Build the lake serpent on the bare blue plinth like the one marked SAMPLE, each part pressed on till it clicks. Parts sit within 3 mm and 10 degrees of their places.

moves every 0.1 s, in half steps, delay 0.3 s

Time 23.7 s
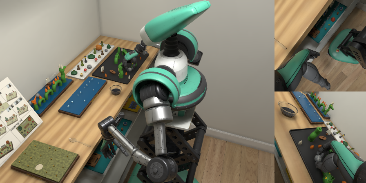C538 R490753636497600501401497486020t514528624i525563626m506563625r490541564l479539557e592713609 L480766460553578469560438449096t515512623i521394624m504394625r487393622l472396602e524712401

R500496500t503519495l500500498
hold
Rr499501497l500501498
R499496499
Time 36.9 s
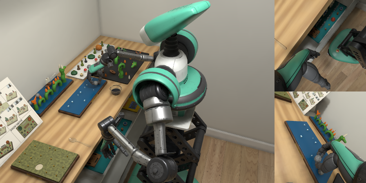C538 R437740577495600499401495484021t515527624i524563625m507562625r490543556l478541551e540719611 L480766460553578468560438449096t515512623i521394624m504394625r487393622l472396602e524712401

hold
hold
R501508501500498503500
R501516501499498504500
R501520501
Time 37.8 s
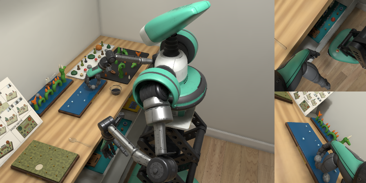C538 R435745574493600498402492484021t515526624i524563626m506562625r490543556l478542551e539722608 L480766460554578469560438449096t515512623i521394624m504394625r487393622l472396602e524712401

R500514500
R500512500
R500514500500500500500t501514497
R499516501t502516496i498492498m500494498
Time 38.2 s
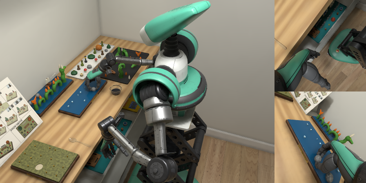C538 R435748574492600498402492484021t515526624i524562625m506562625r490543556l478542551e540722607 L480766460553578469560439449096t515512623i521394624m504394625r487393622l472396602e525712401

Rt502517495i498491497m500493497
R500518500
R499516501i499490497
R499508501
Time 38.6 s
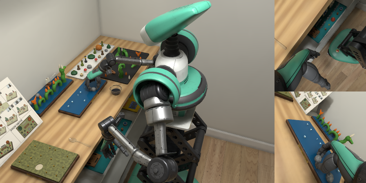C538 R435749574492600498402492484021t515526624i524563626m506562625r490543556l478542551e540722607 L480766460553579469560439449096t515512623i521394624m504394625r487393622l472396602e524712401

R500500500
R500498500
R500496500
Rt501512498i498493498m500496499
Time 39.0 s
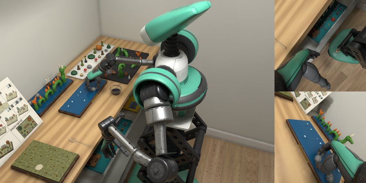C538 R435749574493600498402492484021t515527624i524563625m506561625r490543556l478542551e540722607 L480766460553578469560439449096t515512623i521394624m504394625r487393622l472396602e525712401

hold
hold
Rm500495498
Rt501514496
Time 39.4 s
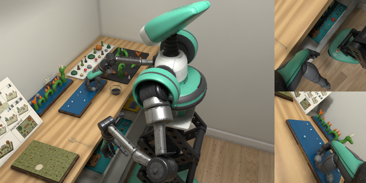C538 R435748574493600498402492484021t515526624i524562626m506562625r490543556l478542551e540722607 L480766460553578469560439449096t515512623i521394624m504394625r487393622l472396602e524712401

R500500500501500501500t502515496i499492497m500494497
R500502500504500501500
R500504500
R500508500503500500500t501515496
